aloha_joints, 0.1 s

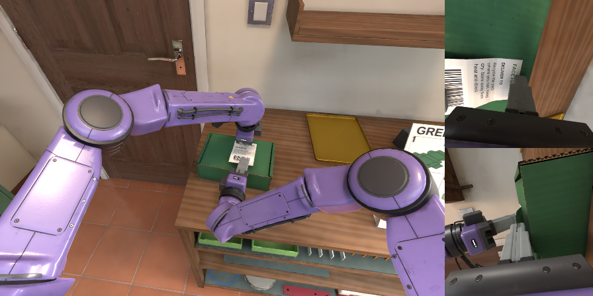R joints 102 -8 47 96 -120 -115 84, 564 40 92, 99 -9 -9, -9 0 -100, 0. L joints 109 9 55 66 -59 -65 -18, 667 47 92, 38 -1 -93, 93 -2 38, 0. Torso joints 688. Base. Head 12 46. Camera 128 17 605, 68 14 -72, 21 -98 0
[1.901, 0.148, 0.961, 1.159, -1.033, -1.142, -0.322, 0.00, 1.788, -0.146, 0.816, 1.684, -2.098, -2.002, 1.464, 0.00, 0.688, 0.000, 0.000, 0.000, 0.208, 0.802]

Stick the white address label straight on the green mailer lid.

[1.893, 0.146, 0.959, 1.152, -1.033, -1.141, -0.327, 0.00, 1.790, -0.145, 0.822, 1.690, -2.087, -2.014, 1.468, 0.15, 0.687, 0.000, 0.000, 0.000, 0.206, 0.802]
